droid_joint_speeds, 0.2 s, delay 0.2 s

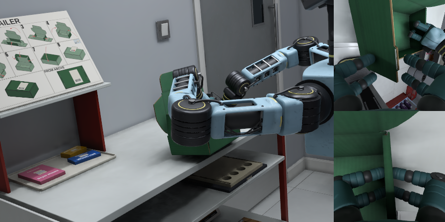R joints 104 36 -110 105 -112 65 -16, 562 -114 885, 50 2 -87, 4 -100 0, 3, tips 19 -11 107, 19 8 105, -19 9 106, -19 -10 106. L joints 96 59 -85 116 -73 62 -29, 463 90 989, 19 -58 -79, 3 -81 59, 42, tips 19 29 113, 19 -29 113, -19 -29 113, -19 29 113. Torso joints 611. Base. Camera -377 1260 1412, 63 -74 -25, -78 -62 -11

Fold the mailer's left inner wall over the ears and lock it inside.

[-0.01, 0.01, 0.00, 0.00, 0.00, -0.01, -0.01, 1.00, 0.000, 0.000, 0.000, 0.000, 0.000, 0.000, 0.000, 0.000, 0.000, 0.000, 0.000, 0.000, -0.31, 0.76, 0.08, -0.01, 0.24, -0.12, -0.83, 0.62, 0.000, 0.000, 0.000, 0.000, 0.000, 0.000, 0.000, 0.000, 0.000, 0.000, 0.000, 0.000, 0.001, 0.000, 0.000, 0.00]
